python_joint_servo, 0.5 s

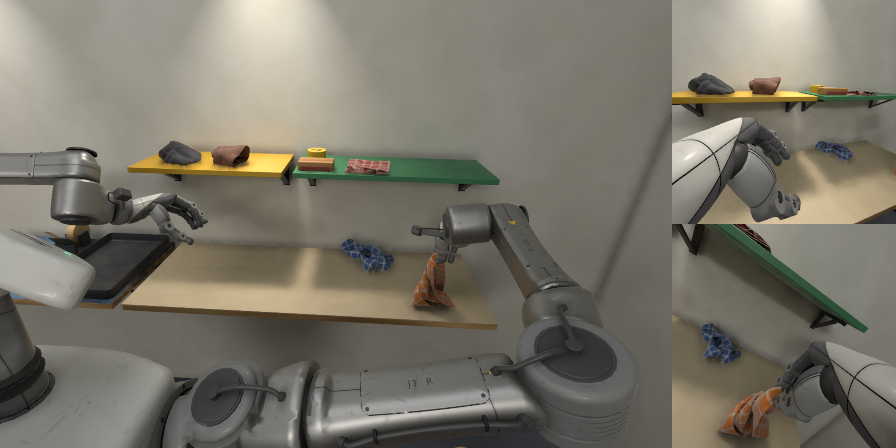R joints 107 115 -102 93 -85 44 -163, 568 -594 185, 27 0 -96, 93 -25 26, 0, tips 18 47 133, 25 60 136, 6 52 133, -11 52 132. L joints 119 71 -85 124 -109 44 -71, 523 5 260, 18 -64 -74, -97 1 -24, 50, tips 13 -18 134, 25 -83 136, 6 -84 135, -11 -84 132. Torso joints 526. Base. Camera -193 -364 622, 91 4 -42, 5 -100 2
right.servo_j([1.866, 2.000, -1.779, 1.629, -1.477, 0.770, -2.844])
right.gripper.move(0.000)
right.move_thumb(0.018, 0.047, 0.133)
right.move_index(0.025, 0.060, 0.136)
right.move_middle(0.006, 0.052, 0.133)
right.move_ring(-0.011, 0.052, 0.132)
left.servo_j([2.080, 1.242, -1.484, 2.160, -1.898, 0.766, -1.242])
left.gripper.move(0.050)
left.move_thumb(0.013, -0.018, 0.134)
left.move_index(0.025, -0.083, 0.136)
left.move_middle(0.006, -0.084, 0.135)
left.move_ring(-0.011, -0.084, 0.132)
torso.move(0.526)
base.move(0.000, 0.000, 0.000)

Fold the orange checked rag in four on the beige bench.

right.servo_j([1.920, 1.939, -1.660, 1.643, -1.400, 0.922, -2.807])
right.move_thumb(0.019, 0.061, 0.128)
right.move_index(0.023, 0.049, 0.132)
right.move_middle(0.006, 0.051, 0.133)
right.move_ring(-0.011, 0.053, 0.132)
left.move_thumb(0.013, -0.018, 0.135)
base.move(0.000, 0.000, 0.001)
